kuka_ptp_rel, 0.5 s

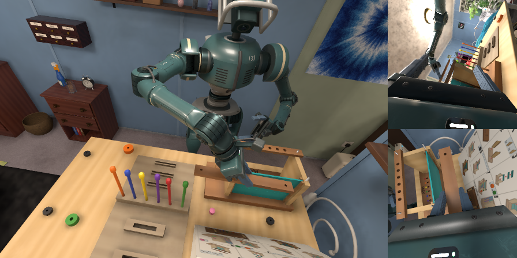R joints 97 33 -92 71 -60 61 -42, 609 -86 276, 20 61 -76, 96 -28 2, 31. L joints -10 43 -28 123 148 -36 -22, 314 51 185, 27 -93 26, 7 -25 -96, 110. Torso joints 506. Base. Camera 858 -318 719, -71 15 -69, 13 99 9

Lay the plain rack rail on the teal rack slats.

R: PTP_REL {A1 -1.28, A2 -13.40, A3 -2.46, A4 -3.52, A5 -1.66, A6 -6.23, A7 6.32}
R: GRIP(0.1)
L: PTP_REL {A1 -0.02, A2 -0.11, A3 -0.06, A4 -0.16, A5 -0.06, A6 -0.10, A7 -0.11}
SET_torso({t1 1.1})
